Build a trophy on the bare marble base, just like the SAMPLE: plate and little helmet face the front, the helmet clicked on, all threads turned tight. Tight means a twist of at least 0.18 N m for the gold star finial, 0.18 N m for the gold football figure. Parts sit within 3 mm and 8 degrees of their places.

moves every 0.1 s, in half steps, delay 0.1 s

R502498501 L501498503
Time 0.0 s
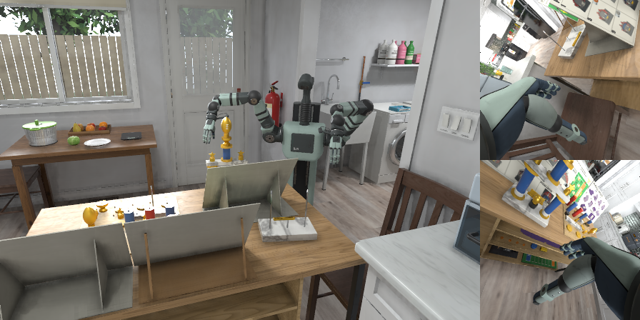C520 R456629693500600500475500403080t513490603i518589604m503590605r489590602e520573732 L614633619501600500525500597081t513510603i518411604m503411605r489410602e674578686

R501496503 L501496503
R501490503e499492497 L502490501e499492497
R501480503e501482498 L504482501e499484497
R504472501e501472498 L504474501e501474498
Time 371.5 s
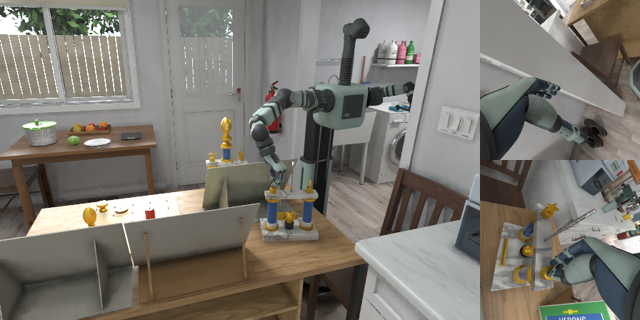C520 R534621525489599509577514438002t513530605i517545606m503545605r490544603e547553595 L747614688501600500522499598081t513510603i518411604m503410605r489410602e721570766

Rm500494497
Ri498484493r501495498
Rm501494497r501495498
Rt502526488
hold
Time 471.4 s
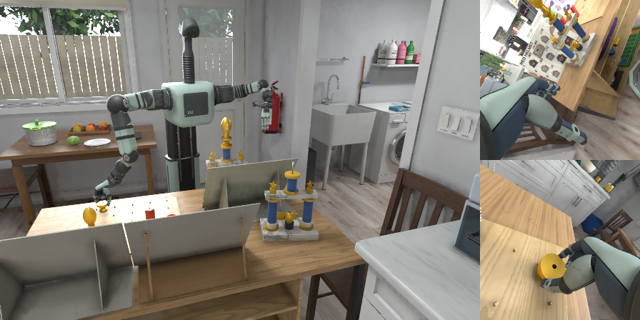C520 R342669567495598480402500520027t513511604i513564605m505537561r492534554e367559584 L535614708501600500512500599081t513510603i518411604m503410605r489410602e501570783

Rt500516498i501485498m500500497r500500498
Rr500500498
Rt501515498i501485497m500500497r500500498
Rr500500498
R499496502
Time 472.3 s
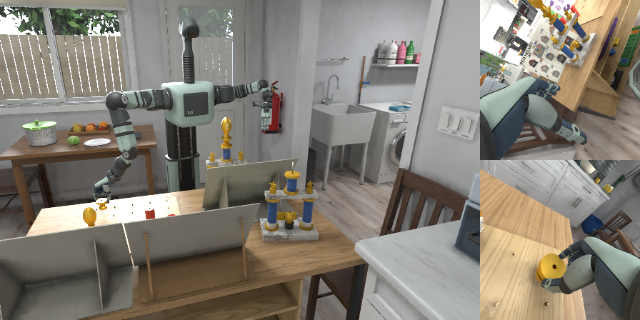C520 R342663567496598480402500519026t512511604i512563605m505537555r492534549e365554585 L535614708501600500512499599081t513510603i518411604m503410605r489410602e501570783

R527412454500466500500
R528412450502464501500
R529412448500464500500
R530412446500464500500r500501499
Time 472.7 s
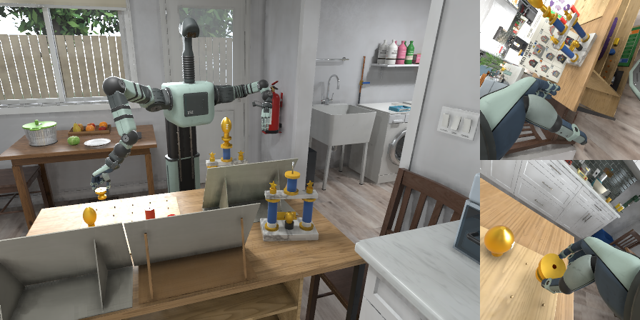C520 R347645558500598480400500497026t512511604i513563605m505538553r492535548e364539589 L535614708501600500512500599081t513510603i518411604m503410605r489410602e501570783

R530414446500462500500
R530416445500462500500
R531418443500464500500
R534420439500464500500
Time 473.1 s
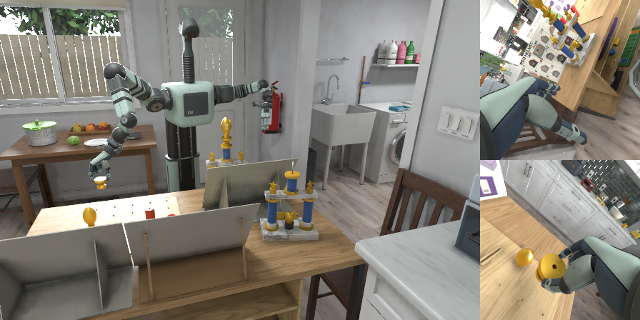C520 R354627546506598480404500470026t512511604i513563605m505538553r492536547e363525597 L535614708501600500512500599081t513510603i518411604m503410605r489410602e501570783

R534422437500464500500
R535424436500462500500e499474523
R536426434500462500500e501482515
R537428430500464500500e508488509
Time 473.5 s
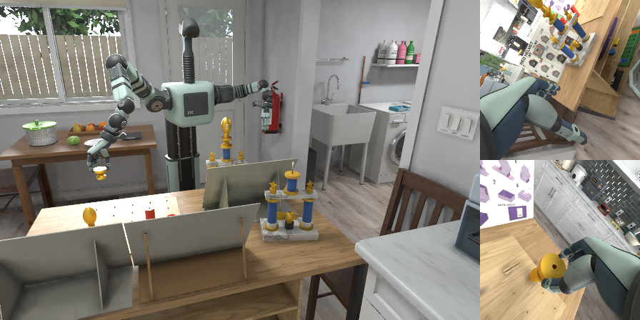C520 R362611533510598483416499446026t512511604i513563605m505538553r492536547e364518602 L535614708501600500512500599081t513510603i518411604m503410605r489410602e501570783

R539430430500464500500
R539430429500462500500
R539430429500462500500
R539434429500464500500
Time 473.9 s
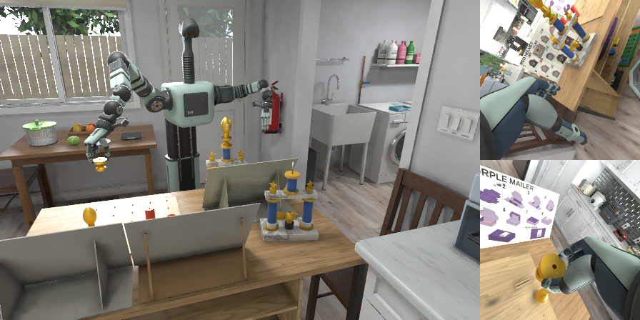C520 R370595518514598486433499426026t512511604i513563605m505538553r492536547e367516603 L535614708501600500512500599081t513510603i518411604m503410605r489410602e501570783

R543440425498464499500
R544450422498462499500
R545468418500464500500
R545482418500466500500
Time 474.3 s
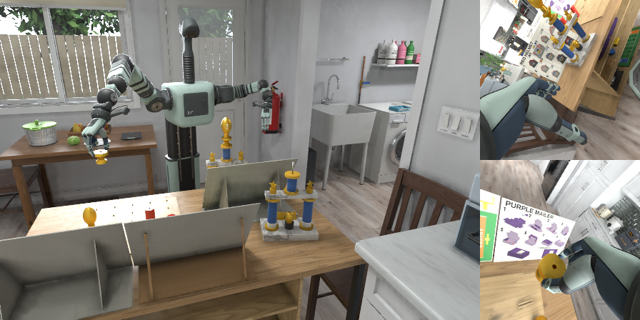C520 R379583503517598490456499410026t512511604i513563605m505538553r492536547e373520598 L535614708501600500512500599081t513510603i518411604m503410605r489410602e501570783

R528492446498478499500
hold
R497494501
hold
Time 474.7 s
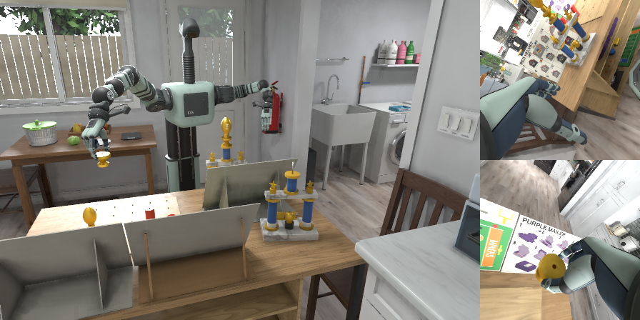C520 R386581491518598494471499404026t512511604i513563605m505538553r492536547e379529591 L535614707501600501512499599081t513510603i518411604m503410605r489410602e501570783

hold
R499500502500500500500
B502504502
B505512504
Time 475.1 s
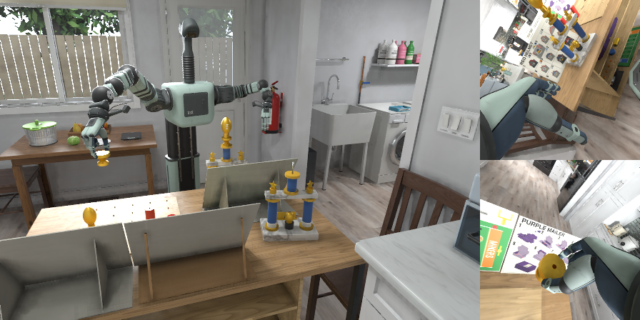C520 R386581491519598493471499404026t512511604i513563605m505538553r492536547e379529591 L535614708501600500512500599081t513510603i518411604m503410605r489410602e501570783

Rt502516498 B508521507
B511529510
B515536514
B518544516
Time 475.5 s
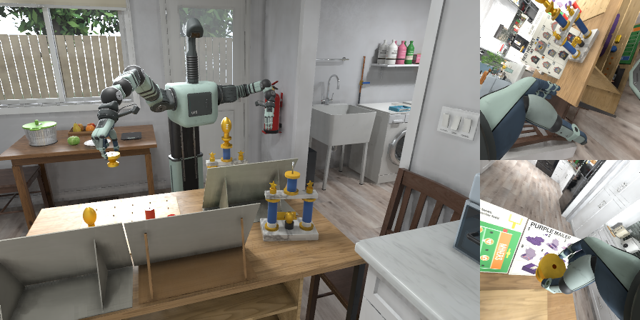C520 R397581492519598494473499404026t512511605i513563605m505538553r492536547e390529592 L542614711501600501510499600081t513510603i518411604m503410605r489410602e507570786

B520550518
B522556520
B524560522
B525564523
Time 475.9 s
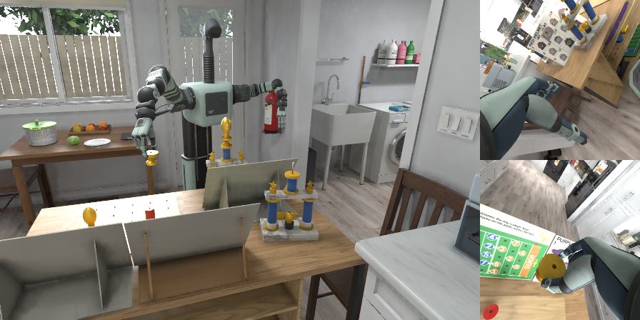C520 R430581496519598495478499402026t513511605i513563605m505538553r492536547e417529595 L563614722501600501505499600081t513510603i518411604m503410605r489410602e524570795

B526566524
B526567525
B526567525
B526566524
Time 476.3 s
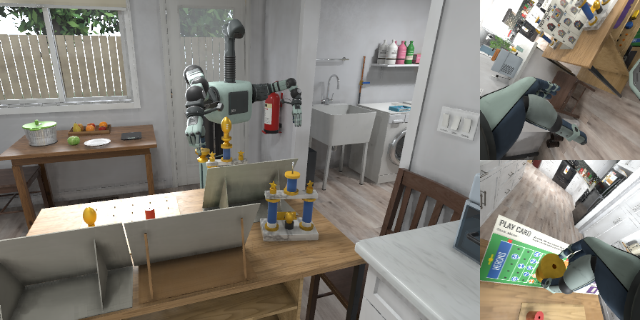C520 R473581503519598496485499401026t513511605i513563605m505538553r492536547e452529601 L590614739501600501498499600081t513510603i518411604m503410605r489410602e546570808

B525564523
R496498501 B524561523
B522556521
B520551519
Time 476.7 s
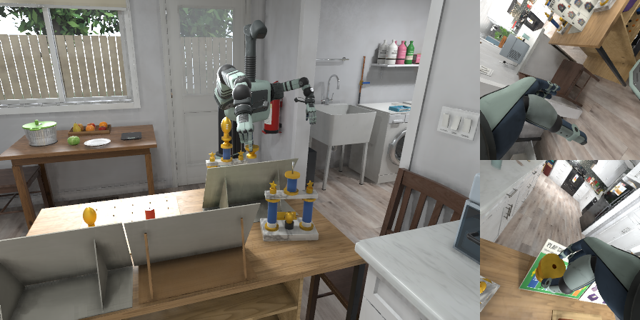C520 R515581514519598497491499400026t513511605i513563605m505538553r492536547e487529610 L616614757500600500491500600081t513510603i518411604m503410605r489410602e566570823

B518544516
B515537514
B512530511
B509522508
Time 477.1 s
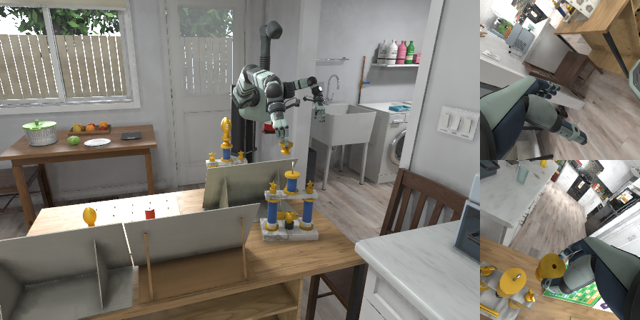C520 R544580523519598498496499400026t513511605i513563605m505538553r492536547e512529617 L633614771500600500486500599081t513510603i518411604m503410605r489410602e580570834

B505513504
hold
hold
hold
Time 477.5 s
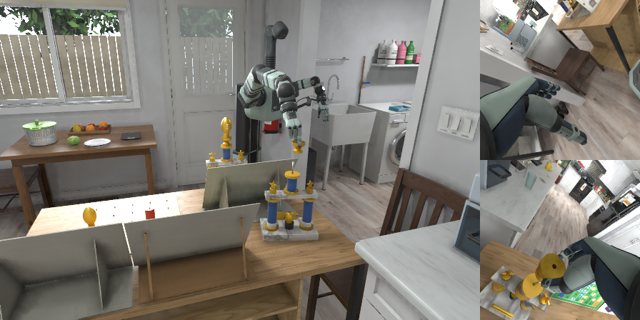C520 R554580527519598498498499400026t513511605i513563605m505538553r492536547e520529620 L638614776500600500484500599081t513510603i518411604m503410605r489410602e584570838

hold
hold
hold
hold
